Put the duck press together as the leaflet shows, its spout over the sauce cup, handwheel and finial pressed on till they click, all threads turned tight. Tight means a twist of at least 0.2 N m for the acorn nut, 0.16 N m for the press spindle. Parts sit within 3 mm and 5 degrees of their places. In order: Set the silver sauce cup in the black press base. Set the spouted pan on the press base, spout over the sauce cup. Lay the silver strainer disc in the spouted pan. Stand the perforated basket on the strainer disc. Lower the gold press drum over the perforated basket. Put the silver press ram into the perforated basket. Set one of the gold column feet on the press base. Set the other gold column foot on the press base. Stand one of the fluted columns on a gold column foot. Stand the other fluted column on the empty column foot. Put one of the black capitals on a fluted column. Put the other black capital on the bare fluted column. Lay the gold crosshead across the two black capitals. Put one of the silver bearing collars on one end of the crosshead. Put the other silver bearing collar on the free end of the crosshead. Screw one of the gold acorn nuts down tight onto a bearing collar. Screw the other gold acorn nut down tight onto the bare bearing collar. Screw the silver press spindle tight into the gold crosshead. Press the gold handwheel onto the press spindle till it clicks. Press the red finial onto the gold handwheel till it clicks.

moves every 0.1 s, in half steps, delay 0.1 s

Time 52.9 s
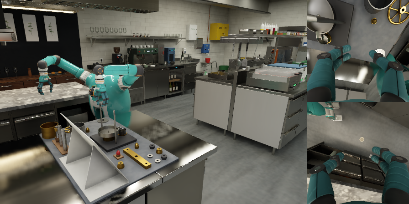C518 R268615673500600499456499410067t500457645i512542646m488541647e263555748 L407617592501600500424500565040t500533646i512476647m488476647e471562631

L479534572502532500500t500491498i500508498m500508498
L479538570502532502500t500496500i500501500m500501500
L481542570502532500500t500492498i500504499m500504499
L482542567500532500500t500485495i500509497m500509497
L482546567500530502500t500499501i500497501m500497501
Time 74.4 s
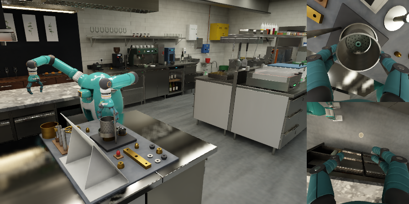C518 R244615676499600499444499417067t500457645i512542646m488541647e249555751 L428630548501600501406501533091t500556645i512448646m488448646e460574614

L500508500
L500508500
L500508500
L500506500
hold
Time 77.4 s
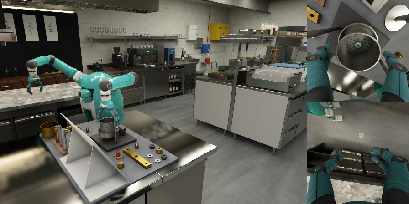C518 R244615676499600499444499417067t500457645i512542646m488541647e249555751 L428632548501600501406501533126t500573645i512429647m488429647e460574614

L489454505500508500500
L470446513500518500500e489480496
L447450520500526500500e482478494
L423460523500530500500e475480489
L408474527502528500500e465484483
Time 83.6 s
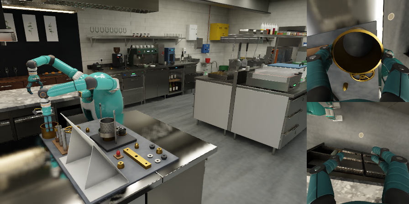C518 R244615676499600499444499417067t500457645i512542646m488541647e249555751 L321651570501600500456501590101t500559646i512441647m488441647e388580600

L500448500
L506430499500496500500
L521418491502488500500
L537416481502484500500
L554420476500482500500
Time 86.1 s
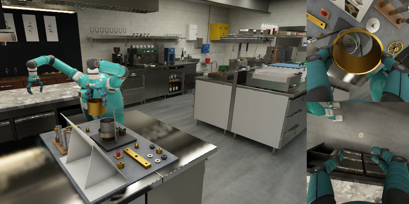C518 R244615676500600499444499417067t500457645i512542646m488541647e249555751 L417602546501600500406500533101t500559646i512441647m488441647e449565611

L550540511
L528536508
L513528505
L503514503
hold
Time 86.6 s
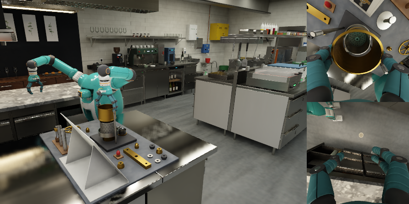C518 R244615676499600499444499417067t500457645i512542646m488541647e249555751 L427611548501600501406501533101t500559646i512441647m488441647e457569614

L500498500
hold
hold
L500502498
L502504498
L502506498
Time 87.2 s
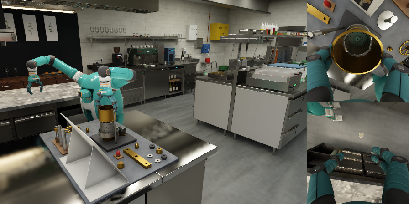C518 R244615676499600499444499417067t500457645i512542646m488541647e249555751 L427612547501600501406501533101t500559646i512441647m488441647e457569614

L500506500
L500506500
L500506500
L500508500
L500508502
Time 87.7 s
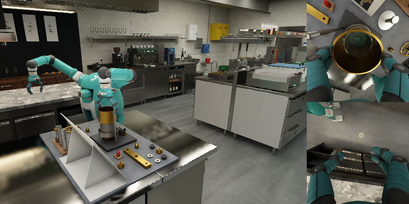C518 R244615676499600499444499417067t500457645i512542646m488541647e249555751 L427614547501600501406501533101t500559646i512441647m488441647e457570614

hold
L500500500
hold
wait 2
L500512500
L500528500
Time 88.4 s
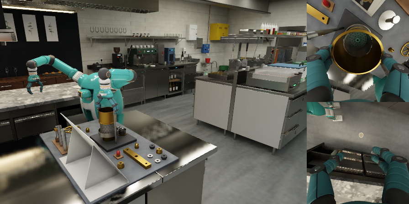C518 R244615676499600499444499417067t500457645i512542646m488541647e249555751 L427615547501600500406501533101t500559646i512441647m488441647e458570614

L500546502
L500556500
L500558500e507508503
L500552500e504506501
L500536502e504504501
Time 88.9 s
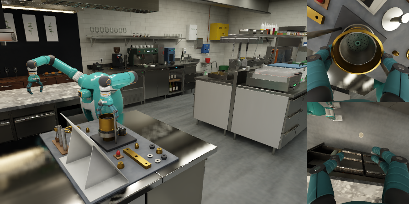C518 R244615676499600499444499417067t500457645i512542646m488541647e249555751 L427630547501600500406501533101t500559646i512441647m488441647e460573614

L498526502e502506500
L498512500e500504500
L500510500
hold
L500502500
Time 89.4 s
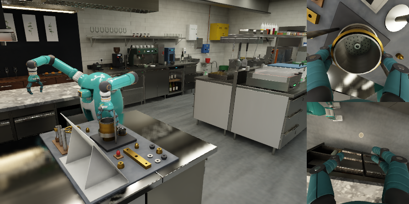C518 R244615676499600499444499417067t500457645i512542646m488541647e249555751 L427635548501600501406501533101t500559646i512441647m488441647e460574614

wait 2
Lt500471500i500525501m500526501
Lt500490501i500508501m500509501
Lt500501500i500499500m500499500
Lt500502500i500498500m500498500
Lt500503500i500497500m500497500
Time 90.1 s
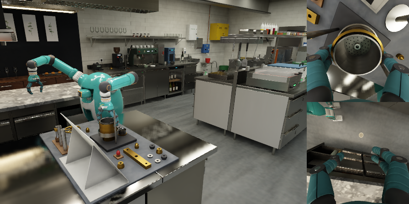C518 R244615676499600499444499417067t500457645i512542646m488541647e249555751 L427635548501600500406501533107t500562645i512439647m488438647e460574614

L502500500t500503500i500496500m500496500
Lt500511500i500489500m500490500
Lt500509500i500492500m500492500
hold
hold
hold
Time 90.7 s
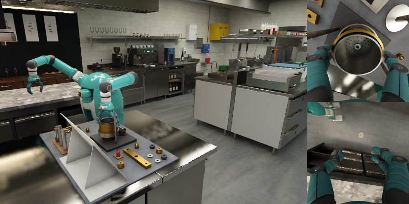C518 R244615676499600499444499417067t500457645i512542646m488541647e249555751 L427635548501600500406501533126t500572645i512429647m488429647e460574614

hold
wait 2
L500488500t500491500i500508500m500509500
L500474500t500487500i500512500m500512500
L498460500t500488500i500511500m500512500
L494452499t500492500i500510500m500511500
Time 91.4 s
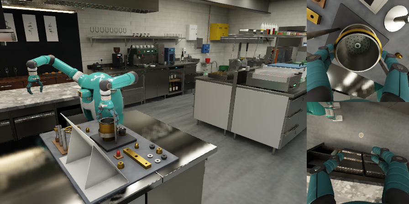C518 R244615676499600499444499417067t500457645i512542646m488541647e249555751 L427630548501600500406501533107t500562645i512439647m488439647e460573614

L474454495500502500500t500499502i500503501m500505501
L455464490500506500500t500497502i500505501m500505501
L444474486500510498500t500495501i500506500m500505500
L439482485500512498500t500497499i500506499m500506499e452484476
L438490487500514500500t500491498i500509499m500510499e450482476
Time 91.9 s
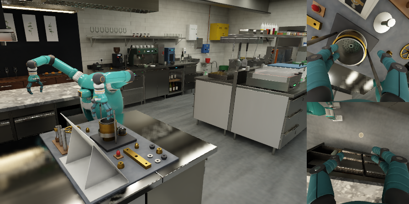C518 R244615676499600499444499417067t500457645i512542646m488541647e249555751 L416621545501600500408501539091t500556647i512448647m488448647e451570610

L438496487500514500500t500491498i500510499m500511499e452492478
L438504487500514500500t500491499i500511500m500512500e452498476
L438508489500514500500t500493500i500512500m500512500
L441518491500512500500t500493500i500512500m500512500
L441522491500512500500t500493500i500512500m500511500
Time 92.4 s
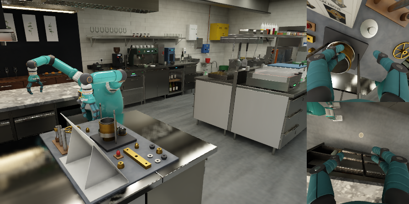C518 R244615676499600499444499417067t500457645i512542646m488541647e249555751 L397623541501600501414501552061t500543645i512465647m488466646e438569604

L444530490500510500500t500492500i500505500m500505500
L449538491500508500500t500488500i500505500m500504500
L458546495t500496500i500504500m500503500
L467550497t500482496i500516496m500516496
L481546498t500497500i500501500m500501500
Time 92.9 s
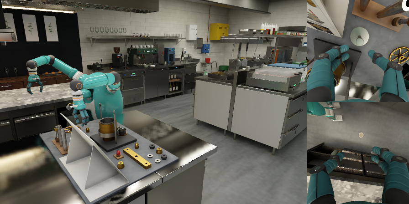C518 R244615676499600499444499417067t500457645i512542646m488541647e249555751 L386633540502600501417501556041t500532645i512474646m488474646e429573600

L491542498t500491499i500505499m500505499
L498532498t500503502i500494502m500493502
L500522500i500496501
L500510502
hold
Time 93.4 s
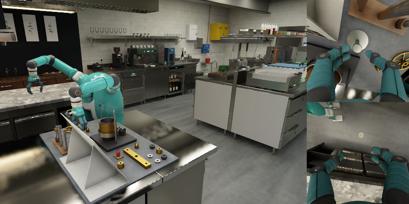C518 R244615676499600499444499417067t500457645i512542646m488541647e249555751 L385641540502600501417501556039t500529646i512473647m488473647e429576599

hold
hold
L502510498
L502518498
L500524500
L500524500
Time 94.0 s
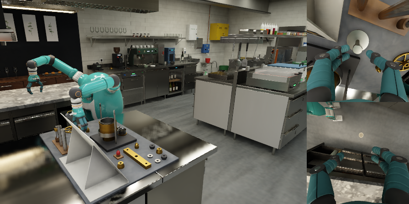C518 R244615676499600499444499417067t500457645i512542646m488541647e249555751 L385644539502600501417501556040t500529646i512472647m488472647e429577598

L500520500
L500516500
hold
hold
hold
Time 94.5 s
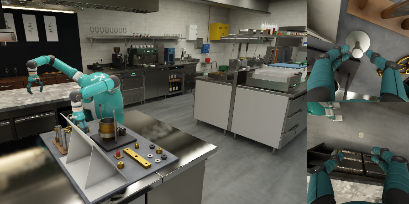C518 R244615676499600499444499417067t500457645i512542646m488541647e249555751 L385648539502600501417501556040t500529646i512472647m488472647e429578598

Lt500495500i500505500m500505500
L500500500
Lt500495500i500505500m500505500
Lt500495500i500505500m500505500
Lt500495500i500505500m500505500
Lt500495500i500505500m500505500
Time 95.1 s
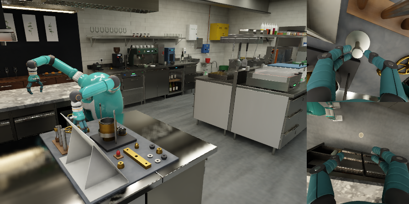C518 R244615676499600499444499417067t500457645i512542646m488541647e249555751 L385648539502600501417501556025t500522646i512479647m488479647e429578598

Lt500495500i500505500m500505500
L500500500t500500499i500505500m500505500
Lt500493497i500505498m500505498
Lt500480491i500514494m500514494
Lt500468484i500522490m500522490
Lt500466481i500524488m500525488
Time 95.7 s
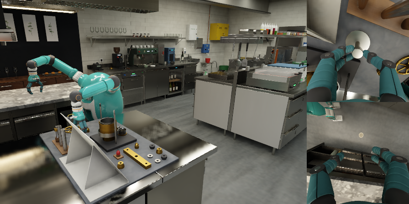C518 R244615676499600499444499417067t500457645i512542646m488541647e249555751 L385648539502600501417501556018t500519645i512483646m488483646e429578598

Li500524489
Lt500468482i500525488
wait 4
L502498500
hold
hold
L500484500
L502468500
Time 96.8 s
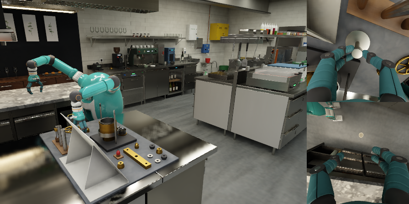C518 R244615676499600499444499417067t500457645i512542646m488541647e249555751 L385647539502600501417501556017t500518645i512484646m488483646e429578598

L502444500e498474509
L508424500
L516406500
L527400500
L537400500
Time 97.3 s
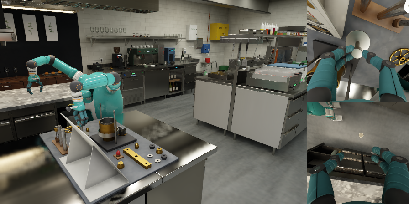C518 R244615676499600499444499417067t500457645i512542646m488541647e249555751 L389627539501600501417501556017t500518645i512484646m488483646e430571601

L548402504
L559410507500496500500
L566418512500492500500
L577430515500486500500
L584442520500482498500
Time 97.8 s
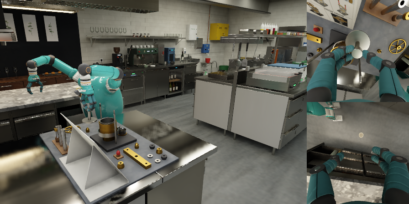C518 R244615676499600499444499417067t500457645i512542646m488541647e249555751 L405604541501600500414500551017t500518645i512484646m488483646e437564606

L590462525502478498500e554488531
L588484527502478500500
L571510525500480500500
L549530520500484498500
L525534509
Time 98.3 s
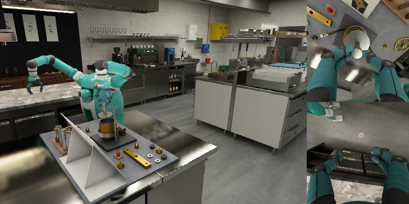C518 R244615676499600499444499417067t500457645i512542646m488541647e249555751 L426603547501600501406501534017t500518645i512484646m488483646e453565613

L507528503
L498514500
hold
L498496502
hold
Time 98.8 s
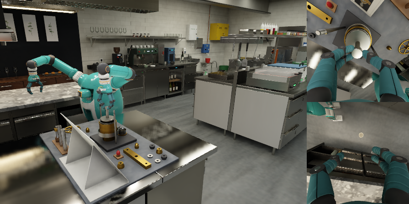C518 R244615676499600499444499417067t500457645i512542646m488541647e249555751 L427607548502600501406501533017t500518645i512484646m488483646e455567614

hold
hold
hold
Lt500469483m500526488
hold
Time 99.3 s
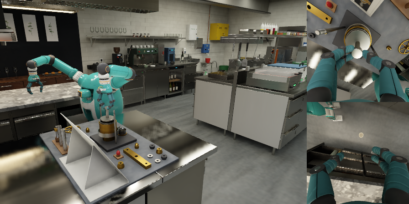C518 R244615676499600499444499417067t500457645i512542646m488541647e249555751 L427607548502600501406501533017t500518645i512484646m488483646e455567614

hold
L498500500
L498506500
L498508502
L500506502
L500506502
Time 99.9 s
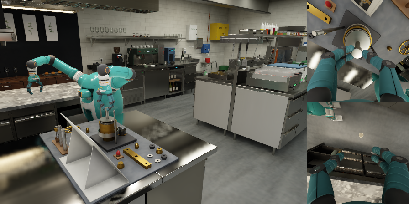C518 R244615676499600499444499417067t500457645i512542646m488541647e249555751 L427610548502600501406501533017t500518645i512484646m488483646e456568614

L500506500
L500506500
L500504500
L500502502
hold
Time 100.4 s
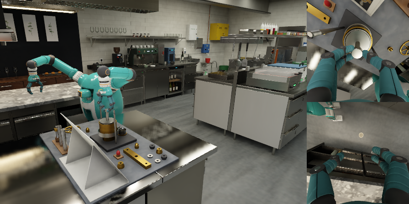C518 R244615676499600499444499417067t500457645i512542646m488541647e249555751 L427612548502600501406501533017t500518645i512484646m488483646e456568614

hold
hold
L498508500
L498524500
L500544500
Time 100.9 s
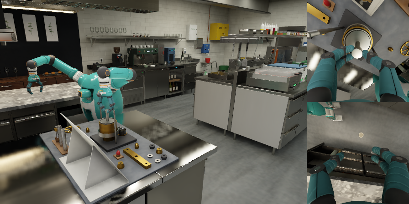C518 R244615676499600499444499417067t500457645i512542646m488541647e249555751 L427615548502600501406502533017t500518645i512484646m488483646e457569614

L500554500
L500546502
L500530502
L500516500
L500508500
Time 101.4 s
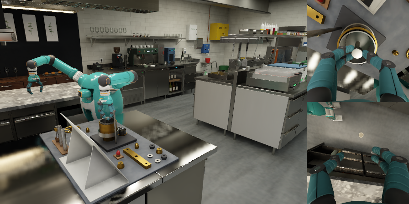C518 R244615676499600499444499417067t500457645i512542646m488541647e249555751 L427626548502600501406502533017t500518645i512484646m488483646e459572614

L498504500
L500502502
L500502502
hold
hold
L500504500t500483493i500513495m500514495
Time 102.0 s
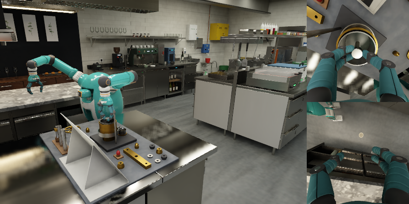C518 R244615676500600499444499417067t500457645i512542646m488541647e249555751 L427627548502600500406502533018t500518645i512483646m488483646e459572614

Lt500501500i500501500m500501500
Lt500502500i500499500m500499500
Lt500502500i500498500m500497500
Lt500503500i500496500m500496500
Lt500507500i500491500m500492500
Lt500509500i500490500m500492500
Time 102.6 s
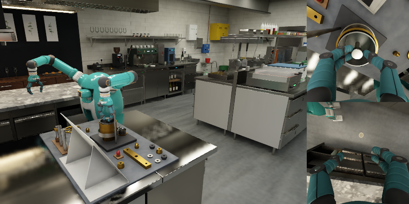C518 R244615676499600499444499417067t500457645i512542646m488541647e249555751 L427627548502600501406502533028t500523645i512479646m488478646e459572614

Lt500506500i500493500
hold
hold
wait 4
L500490500
L500472500
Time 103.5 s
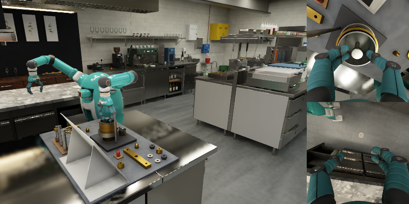C518 R244615676499600499444499417067t500457645i512542646m488541647e249555751 L427627548502600501406502533040t500529645i512472646m488472646e459572614

L494450501
L484432503e485478495
L465424510e476472493
L444426517e469470491
L429434522e463472490
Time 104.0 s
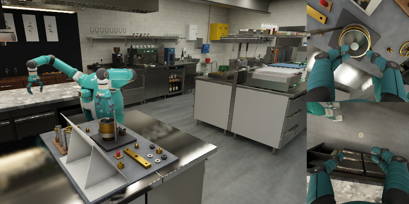C518 R244615676499600499444499417067t500457645i512542646m488541647e249555751 L421611549502600500406501533040t500529645i512472646m488472646e454567613

L424440527e465472491
L422450536e469474497
L421466549e475478497
L432488560
L453522572
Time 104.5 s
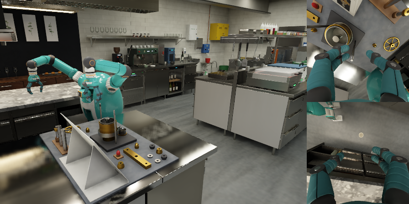C518 R244615676499600499444499417067t500457645i512542646m488541647e249555751 L400598559502600500406502533040t500529645i512472646m488472646e447561612

L478548575
L499564570
L507566560502498502500
L507558550
L501542541
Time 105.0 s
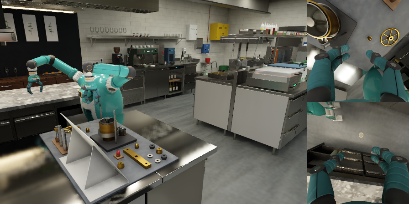C518 R244615676499600499444499417067t500457645i512542646m488541647e249555751 L396612577502600500405502532040t500529645i512472646m488472646e458566617

L494524530
L492510520
L496504509
hold
hold
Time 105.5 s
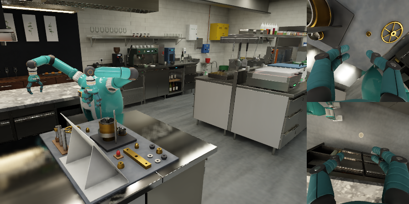C518 R244615676499600499444499417067t500457645i512542646m488541647e249555751 L395617583502600501405501532040t500529645i512472646m488472646e460567617

hold
hold
B499500500
B495501502
B486502504
B476503507
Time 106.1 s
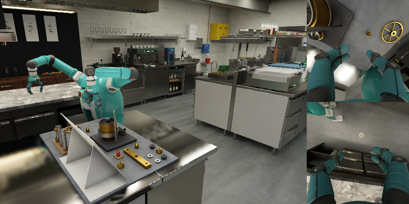C518 R244615677500600500445499417067t500457645i512542646m488541647e250555752 L397617584502600501405501532040t500529645i512472646m488472646e462567620

B466504510
B457506513
B449507515
B443507517
B439507518
